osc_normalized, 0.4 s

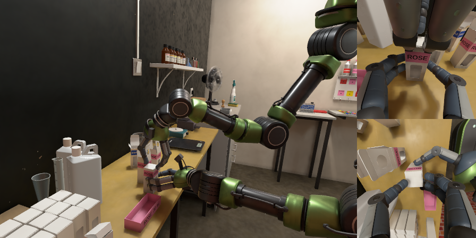R 634 44 112, 8 0 -100, -100 3 -8, 34, tips 0 -26 146, 12 25 147, -12 25 147. L 628 44 49, 97 -1 -26, -1 -100 0, 37, tips 0 27 145, 12 -27 147, -12 -27 147. Base. Camera 347 675 422, 30 -93 -21, -95 -31 5

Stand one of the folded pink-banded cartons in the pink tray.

[0.025, 0.002, -0.131, 0.006, 0.061, 0.000, 0.28, 0.000, 0.000, 0.000, 0.000, 0.000, 0.000, 0.000, 0.000, 0.000, -0.256, -0.015, 0.066, 0.000, 0.000, 0.000, 0.14, 0.000, 0.065, 0.001, 0.000, -0.057, 0.001, 0.000, -0.057, 0.001, 0.000, 0.000, 0.000]
